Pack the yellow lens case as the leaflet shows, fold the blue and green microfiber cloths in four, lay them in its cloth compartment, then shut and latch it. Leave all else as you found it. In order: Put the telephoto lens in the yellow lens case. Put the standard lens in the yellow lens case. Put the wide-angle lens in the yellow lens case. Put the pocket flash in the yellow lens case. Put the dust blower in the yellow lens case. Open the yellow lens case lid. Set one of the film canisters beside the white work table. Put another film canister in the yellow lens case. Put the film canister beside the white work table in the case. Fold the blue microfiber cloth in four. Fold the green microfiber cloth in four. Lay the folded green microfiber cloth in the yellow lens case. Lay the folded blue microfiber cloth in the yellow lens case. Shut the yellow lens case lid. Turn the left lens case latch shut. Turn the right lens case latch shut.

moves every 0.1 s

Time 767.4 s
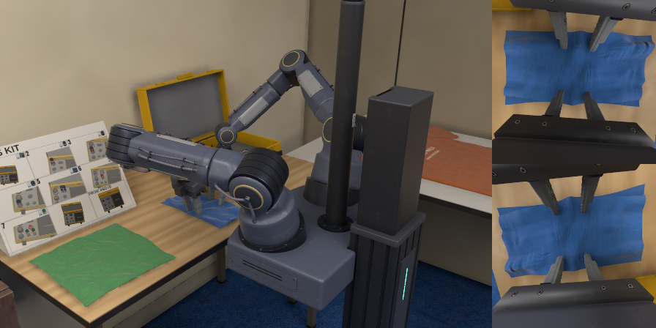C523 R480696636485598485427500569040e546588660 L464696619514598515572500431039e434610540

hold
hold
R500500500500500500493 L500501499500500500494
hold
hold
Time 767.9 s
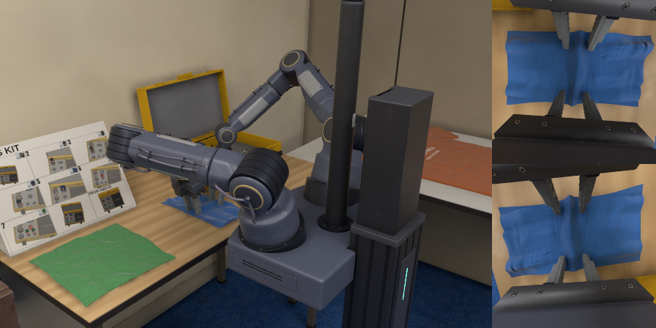C523 R480696636486598485427500569033e546588660 L464696619514598515572500431033e434610540

hold
R500500499500500500492 L501501499500500500492
hold
hold
hold
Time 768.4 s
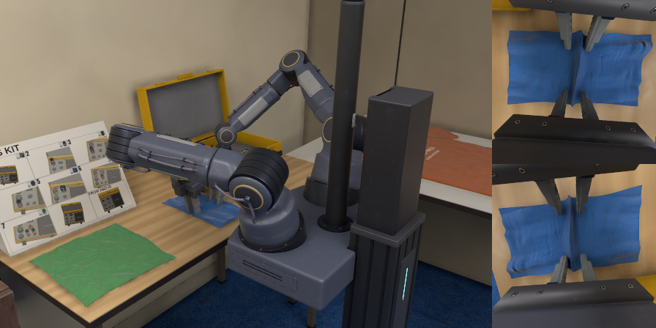C523 R480696636486598485427500569025e546588660 L464696619514598515572500431025e434610540

R501500499500500500494 L500501499500500500493
hold
hold
hold
R501500499500500500492 L501501499500500500493
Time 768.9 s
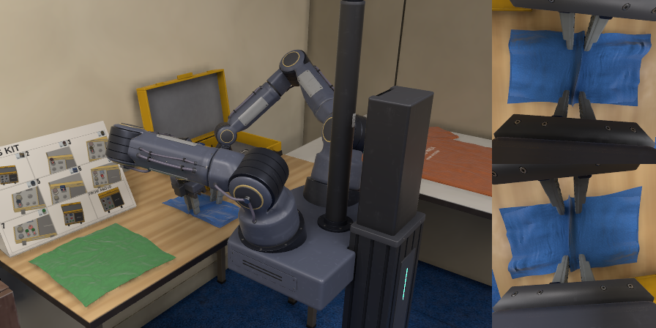C523 R480696636485598485427500569013e546588660 L464696619514598515572500431012e434610540

hold
hold
hold
R500501499500500500496 L501501499500500500496
hold
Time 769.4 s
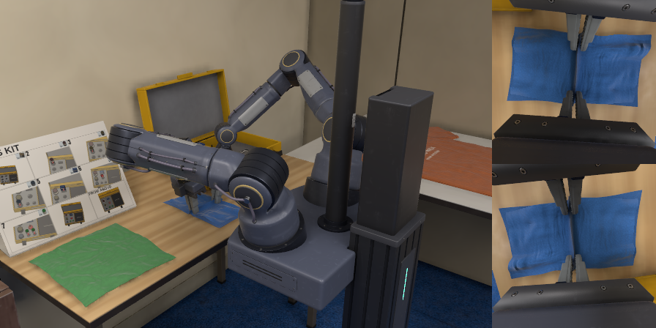C523 R480696636485598485427500569006e546588660 L464696619514598515573500431006e434610540

hold
hold
R501501499500500500495 L500501499500500500495
hold
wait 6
